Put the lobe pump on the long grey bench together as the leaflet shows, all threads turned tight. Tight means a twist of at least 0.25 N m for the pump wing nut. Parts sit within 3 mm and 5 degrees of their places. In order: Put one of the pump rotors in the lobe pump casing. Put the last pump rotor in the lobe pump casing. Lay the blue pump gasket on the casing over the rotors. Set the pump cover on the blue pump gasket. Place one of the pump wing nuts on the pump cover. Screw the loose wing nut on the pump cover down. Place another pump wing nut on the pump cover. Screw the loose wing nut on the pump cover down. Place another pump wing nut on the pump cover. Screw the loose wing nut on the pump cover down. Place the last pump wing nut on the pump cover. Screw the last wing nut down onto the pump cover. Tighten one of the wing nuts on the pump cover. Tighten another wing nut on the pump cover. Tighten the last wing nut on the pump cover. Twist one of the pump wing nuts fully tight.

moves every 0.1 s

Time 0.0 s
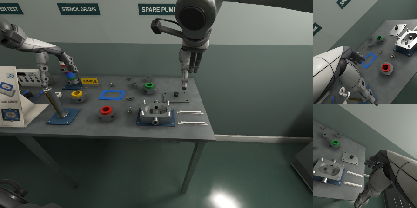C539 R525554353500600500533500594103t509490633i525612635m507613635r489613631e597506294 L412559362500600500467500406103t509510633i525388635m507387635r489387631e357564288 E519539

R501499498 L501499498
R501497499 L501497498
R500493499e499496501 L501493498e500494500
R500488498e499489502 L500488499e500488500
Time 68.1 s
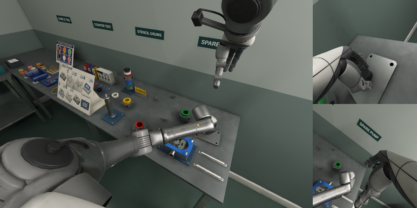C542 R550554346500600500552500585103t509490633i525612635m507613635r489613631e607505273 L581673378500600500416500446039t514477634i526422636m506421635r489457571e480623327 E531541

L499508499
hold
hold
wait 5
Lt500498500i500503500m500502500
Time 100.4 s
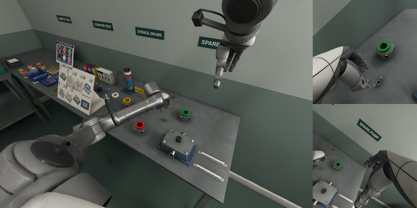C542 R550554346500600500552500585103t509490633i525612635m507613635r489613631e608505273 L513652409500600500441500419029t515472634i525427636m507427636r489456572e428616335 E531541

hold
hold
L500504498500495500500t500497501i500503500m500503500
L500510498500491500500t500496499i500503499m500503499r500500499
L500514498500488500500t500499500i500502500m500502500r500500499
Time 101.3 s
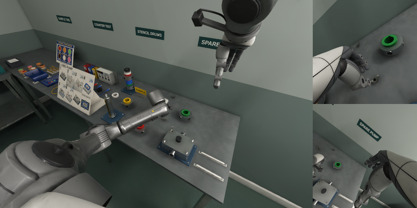C542 R550554346500600500552500585103t509490633i525612635m507613635r489613631e608505273 L513663409500600500464500407023t515469634i525429636m507429636r489456572e435624330 E531541

L500534499501496500500
L500530498e506506494
L500521498
L500510498
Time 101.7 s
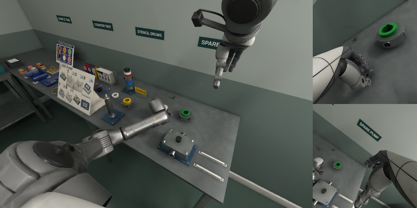C542 R550554346500600500552500585103t509490633i525612635m507613635r489613631e608505273 L513676409500600500467500406023t515469634i525429636m507429636r489456572e437627326 E531541

hold
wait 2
L500499499
Lt501497500i500504500m500504500
Lt501495500i500506500m500506500
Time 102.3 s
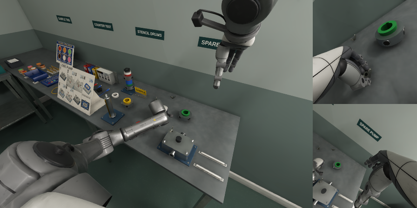C542 R550554346500600500552500585103t509490633i525612635m507613635r489613631e608505273 L513677409500600500467500406020t516468634i525431636m507432636r489456572e437628326 E531541

Lt501495500i500506500m500506500
Lt501496500i500506500m500506500
Lt500499500i500502500m500501500
Lt501491497i499504498m500504497r500500498
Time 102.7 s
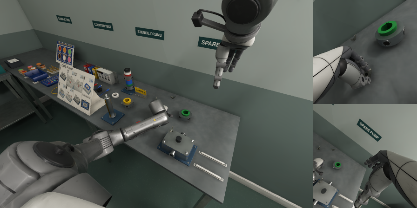C542 R550554346500600500552500585103t509490633i525612635m507613635r489613631e608505273 L513677409500600500467501406014t516466635i526436636m507436636r489456572e437628326 E531541

Lt502483494i499507497m500507496r500500497
Lt502478492i498510496m499510495r500500497
Lt502480493i498511496r500500497
Lt502481493i498512496r500500497
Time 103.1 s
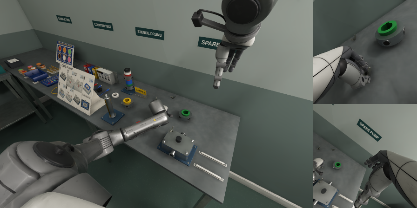C542 R550554346500600500552500585103t509490633i525612635m507613635r489613631e608505273 L513677409500600500467500406010t516463633i526436635m506437635r489456568e437628326 E531541

Lt501481493r500500497
Lt501481493r500500497
Lt501482493r500499497
L500490499t501482493r500499497
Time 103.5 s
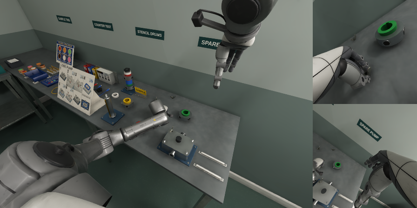C542 R550554346500600500552500585103t509490633i525612635m507613635r489613631e608505273 L513677409500600500467500406009t517462633i526436635m506437635r489456564e438628326 E531541

L500474499t501482494r500499497
L501458498t501482494
L502448496t501482494r500499498
L505449486500502501500t501481493
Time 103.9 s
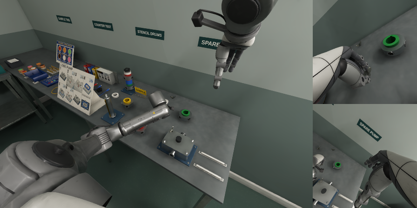C542 R550554346500600500552500585103t509490633i525612635m507613635r489613631e608505273 L513662409500600501467501406009t516463634i526437635m506437635r489455561e436624329 E531541

L509456472499505501500t501481493r500498499
L514468460499508500500t501481493e495498502
L517480452500509500500t501481493e496503497
L518488447500510500500t501481494
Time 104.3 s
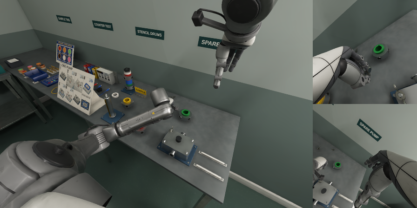C542 R550554346500600500552500585103t509490633i525612635m507613635r489613631e608505273 L519647391500600501457501410009t516463633i526437635m506437635r489453560e433624329 E531541

L519491445499511500500t501481494
L520492445499511500500t501481494
L520493445499510501500t500481493
L519493446499510501500t500481493
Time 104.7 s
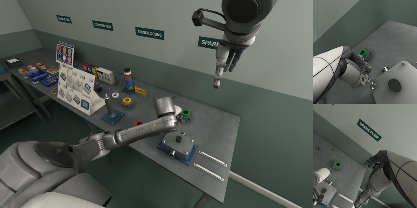C542 R550554346500600500552500585103t509490633i525612635m507613635r489613631e608505273 L527644369500600501444501417009t516462634i526437635m506437635r489453560e434628325 E531541

L519492446499511500500t500481493
L519492445499511500500t500481493
L520493445499511500500t500481493
L518500449500510500500t500481493e514507493
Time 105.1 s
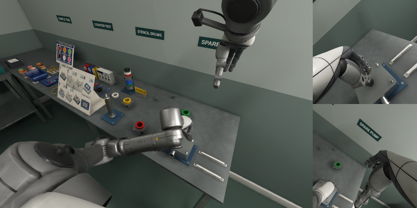C542 R550554346500600500552500585103t509490633i525612635m507613635r489613631e607505273 L535641347501600501432501427009t516462634i526437635m506437635r489453560e439632322 E531541

L516513456500508500500t500481493m501509497
L510523470499505500500t500481493
L505528485499503500500t500481493
L501522496t500481493
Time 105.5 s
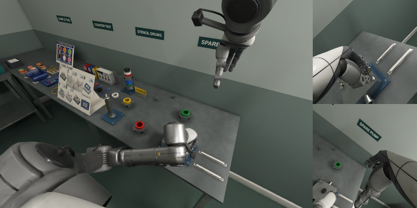C542 R550554346500600500552500585103t509490633i525612635m507613635r489613631e607505273 L539651337500600501427501432009t516462634i526437635m507436636r489453560e439636316 E531541

L500511499t500481493
L500502499t500481493
Lt500481493m499509495
Lt500481493
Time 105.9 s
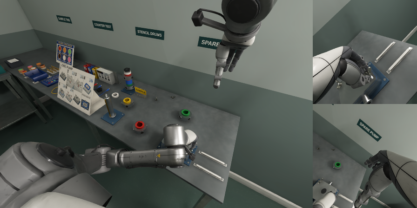C542 R550554346500600500552500585103t509490633i525612635m507613635r489613631e607505273 L539653337501600501427501432009t516462634i526437635m507436635r489453560e438636315 E531541

L500500499t500481493
L499501499t500481493
L499502498t500482493
L500502498t500482493
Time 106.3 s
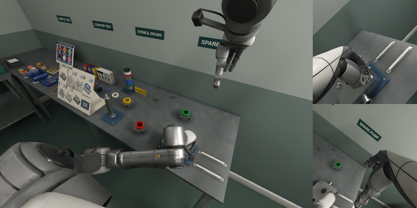C542 R550554346500600500552500585103t509490633i525612635m507613635r489613631e607505273 L538654337501600501427501432009t516462634i526437635m507436635r489453560e438636314 E531541

L500503498t500482493i497512495m500509496
L500504499t500481493
L500505499t500481493
L500505499t500481493i497511496
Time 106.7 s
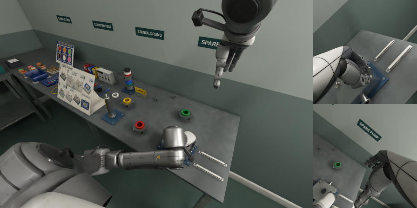C542 R550554346500600500552500585103t509490633i525612635m507613635r489613631e607505273 L538656337501600501427501432009t516463634i526437635m507437635r489453560e437637314 E531541

L500505498t500481493
L500505498t500481493
L500503498t500481494
Lt500481493
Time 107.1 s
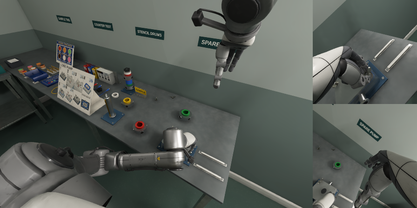C542 R550554346500600500552500585103t509490633i525612635m507613635r489613631e607505273 L538658337501600501427501432010t516463634i526437635m507436635r489453560e437637312 E531541

Lt500481493
Lt500481493
Lt500481493
L500499498499507500500t500481493
L500500499499522501500t500481493
L500500499500533500500t500482493
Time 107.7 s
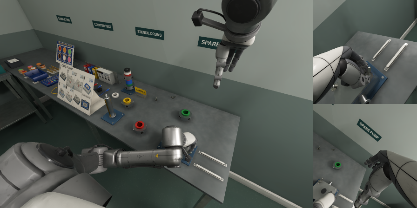C542 R550554346500600500552500585103t509490633i525612635m507613635r489613631e607505273 L538658337500600500418500443010t516463634i526437635m507436635r489453560e434634316 E531541

L499499499500536500500t500481493
L499499499500537500500t500481493
L500500499500537500500t500482493
L500499500499528500500t500481493
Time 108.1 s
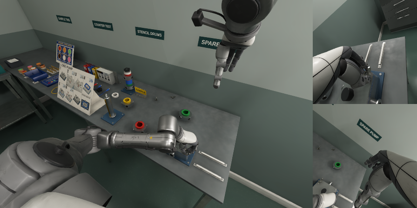C542 R550554346500600500552500585103t509490633i525612635m507613635r489613631e607505273 L538658337500600501401500486010t516463634i526437635m507436635r489453560e427620331 E531541

L500499499499514500500t500481493
L500499499t500481494
Lt500481494m499508497
Lt500481494
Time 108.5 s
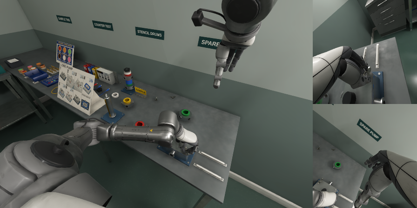C542 R550554346500600500552500585103t509490633i525612635m507613635r489613631e607505273 L538658337501600500400501505010t516463634i526437635m507437635r489453560e426616335 E531541

L499499499500500499500t500490497i499506498m500504498
L499498499500500497500t500500499i500501500m501500500
L499497499500500492500t500501500i500499500m501499500
L499495498500500486500t500501500
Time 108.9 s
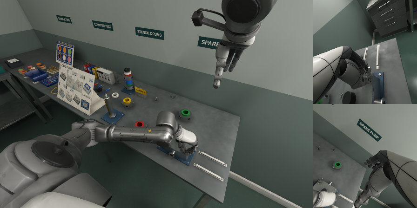C542 R550554346500600500552500585103t509490633i525612635m507613635r489613631e607505273 L538658337506600500400506504013t516464634i526435636m507435635r489453560e423617333 E531541

L499493498500500482500m500499500
L501493497499500481500t500500499i500499500
L504495497499500484500t500503499i500495500m500495500
L506496497500500489500t499507499i500491500m500491500r500502505
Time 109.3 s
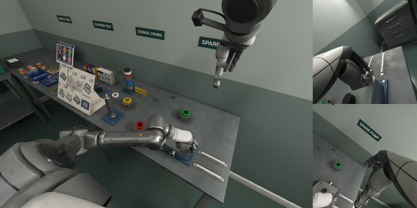C542 R550554346500600500552500585103t509490633i525612635m507613635r489613631e608505273 L540655337531595499405531504019t515469634i526433636m507433635r489453560e415620325 E531541

L509496496500500494500t498510500i500489500m500489500
L510496496t498512499i500489500m500489500r500501506
L510497496t498512499i500489500m500489500r500501506
L508498496t498513499i500489500m500489500r500501505
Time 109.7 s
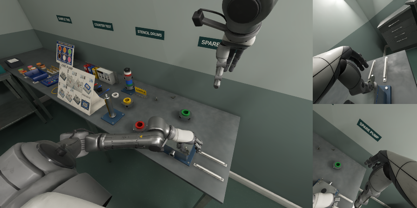C542 R550554346500600500552500585103t509490633i525612635m507613635r489613631e608505273 L543654336536593499407536504046t513484634i526421636m507421635r489455566e416622324 E531541

L505498497t498513499i500489500m500489500r500501504
L503499497t498513499i500489500m500489500r500501502
L501499498t499508500i500489500m500489500
Lt500501501i500491500m499491500
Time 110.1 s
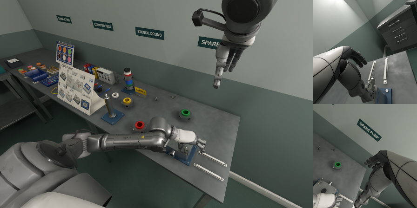C542 R550554346500600500552500585103t509490633i525612635m507613635r489613631e607505273 L545653335535593499407536504080t510501632i526404636m507405636r489457571e418623324 E531541

hold
L503499503t500497501m500498500
L508499511
L514499514
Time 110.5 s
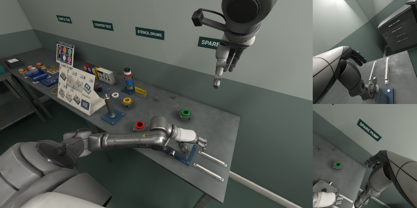C542 R550554346500600500552500585103t509490633i525612635m507613635r489613631e608505273 L546653338536593498407536504083t511499634i526399636m507400635r489457571e419622326 E531541

L519500509
L522499500
L521499490
L515499481t501495501
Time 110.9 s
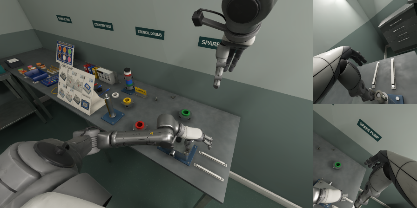C542 R550554346500600500552500585103t509490633i525612635m507613635r489613631e608505273 L554653339535594498407535504087t510503633i526399636m507400635r489457571e427623327 E531541

L505499476
L495499476t501494501
L486500479t501495500
L480500488
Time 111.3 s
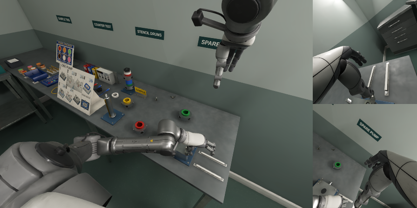C542 R550554346500600500552500585103t509490633i525612635m507613635r489613631e607505273 L553653331536593499407536505079t511495634i526399636m507400635r489457571e426627323 E531541

L477500499
L480500510t499504500
L487501518t499506500
L497500521t499507499
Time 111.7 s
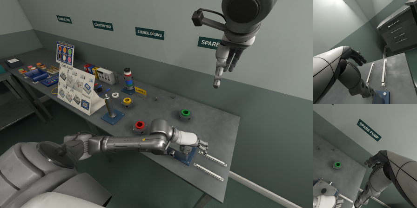C542 R550554346500600500552500585103t509490633i525612635m507613635r489613631e608505273 L545653334536593498407536504079t511495634i526399636m507400635r489457571e418623324 E531541

L507500521t499506499
L516500515
L522499507
L523498496
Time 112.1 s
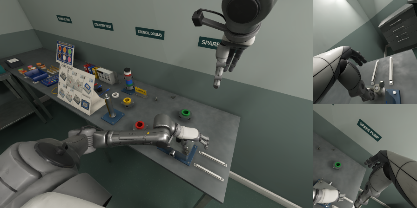C542 R550554346500600500552500585103t509490633i525612635m507613635r489613631e608505273 L549654340535594498407535504086t510502633i526399636m507400635r489457571e424622328 E531541

L519499486t500498500
L511499479t500497501
L502499475t501496501
L492499476
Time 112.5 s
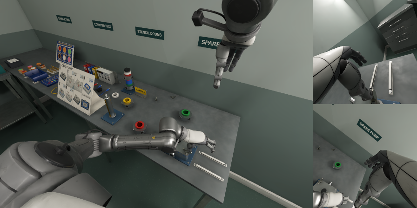C542 R550554346500600500552500585103t509490633i525612635m507613635r489613631e607505273 L555654335535594499407535505085t510501634i526399636m507400635r489457571e428626325 E531541

L483500481t501497500
L478500492
L477501503
L482500512t499504499
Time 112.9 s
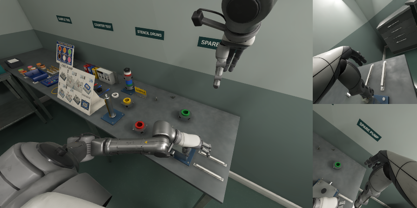C542 R550554346500600500552500585103t509490633i525612635m507613635r489613631e607505273 L547654331536593499407536505078t511494634i526399636m507400635r489457571e420625323 E531541

L490500520t499505499
L501500522t499505499
L511500520t499505500
L518499513t499503500
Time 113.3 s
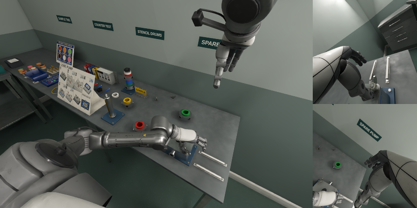C542 R550554346500600500552500585103t509490633i525612635m507613635r489613631e608505273 L546654338535593498407536504083t510499633i526399636m507400635r489457571e420621327 E531541

L523499503
L522498492
L517498483t501496501
L508499477t501495501
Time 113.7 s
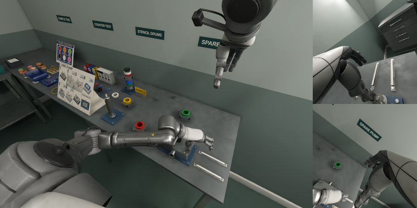C542 R550554346500600500552500585103t509490633i525612635m507613635r489613631e607505273 L555654338535594499407535504088t510504633i526399636m507400635r489457571e428624327 E531541

L498499474t501494501
L488500478t501494501
L480500485
L477501496
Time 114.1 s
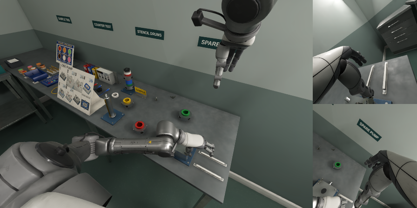C542 R550554346500600500552500585103t509490633i525612635m507613635r489613631e607505273 L551654330536593499407536505078t511494635i526399636m507400635r489457571e424626323 E531541

L479501507t500503499
L485501515t499505499
L494500521t499506499
L504499521t499506499
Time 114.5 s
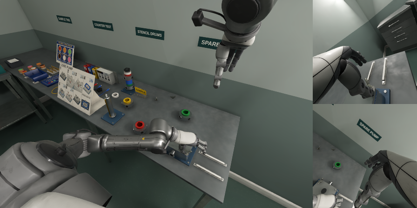C542 R550554346500600500552500585103t509490633i525612635m507613635r489613631e608505273 L545654336536593498407536504080t511496634i526399636m507400635r489457571e418622325 E531541

L514499518
L521499509
L523499499
L520499488
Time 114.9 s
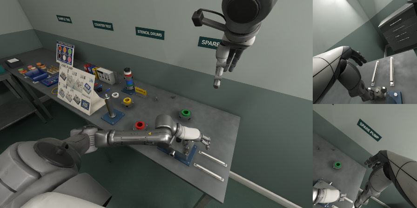C542 R550554346500600500552500585103t509490633i525612635m507613635r489613631e608505273 L552655340535594498407535504086t510502633i526399636m507400635r489457571e425622329 E531541

L514498480t500498500
L504499476t501497500
L494499476t501496501
L485500481
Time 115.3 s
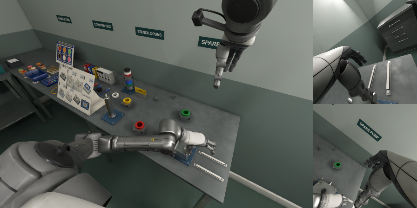C542 R550554346500600500552500585103t509490633i525612635m507613635r489613631e607505273 L554654332535593499407536505082t511498633i526399636m507400635r489457571e427626325 E531541

L479501488
L478501499
L481500511t499504499
L488500518
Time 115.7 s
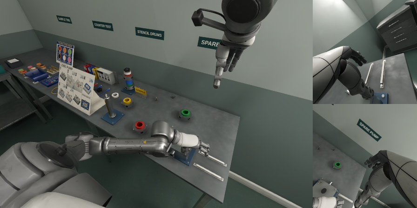C542 R550554346500600500552500585103t509490633i525612635m507613635r489613631e607505273 L547654331536593499407536505079t511495634i526399636m507400635r489457571e419624324 E531541

L498499522t499505499
L506498519t499505499
L511497514
L513497507
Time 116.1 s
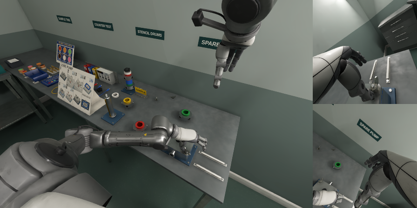C542 R550554346500600500552500585103t509490633i525612635m507613635r489613631e608505273 L547654339535594498407535503087t510503633i526399636m507400635r489457571e420620328 E531541

L514498504
L511498503t501495501
L507498501t501494501
L504498499t501492501
